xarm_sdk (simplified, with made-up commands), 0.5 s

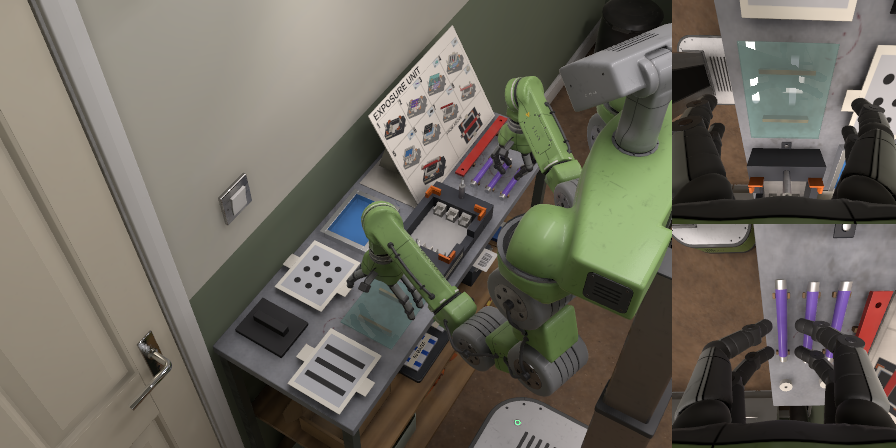R 383 -440 63, 0 1 -100, 100 1 0, 24, tips 18 -20 146, 18 20 146, -18 20 147, -18 -20 147. L 446 89 89, 0 0 -100, 100 0 0, 126, tips 18 82 142, 18 -81 143, -18 -81 143, -18 81 143. Base. Camera -134 942 1562, 41 -50 -76, -82 -56 -7
right.set_servo_cartesian([383.0, -439.7, 63.0, 179.8, -0.3, 90.3])
right.set_gripper_position(163)
right.move_thumb(18.4, -20.0, 146.3)
right.move_index(18.4, 20.2, 146.3)
right.move_middle(-18.4, 20.5, 146.6)
right.move_ring(-18.4, -20.3, 146.7)
left.set_servo_cartesian([445.9, 88.7, 89.2, 179.8, -0.2, 90.0])
left.set_gripper_position(850)
left.move_thumb(18.4, 81.5, 142.1)
left.move_index(18.4, -80.9, 142.7)
left.move_middle(-18.4, -80.9, 142.7)
left.move_ring(-18.4, 80.9, 142.7)
base.move(0.0, 0.0, 0.0)

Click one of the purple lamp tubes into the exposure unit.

right.set_servo_cartesian([381.2, -448.6, 58.4, 180.1, 0.0, 89.8])
right.set_gripper_position(162)
right.move_thumb(18.4, -19.9, 146.3)
right.move_index(18.4, 19.8, 146.4)
right.move_middle(-18.4, 19.5, 146.6)
right.move_ring(-18.4, -19.3, 146.7)
left.set_servo_cartesian([445.8, 89.0, 89.1, 179.9, -0.2, 90.0])
left.move_thumb(18.4, 80.6, 142.8)
left.move_index(18.4, -81.3, 142.6)
left.move_middle(-18.4, -81.3, 142.6)
left.move_ring(-18.4, 80.4, 143.2)
base.move(-0.1, 0.0, 0.0)
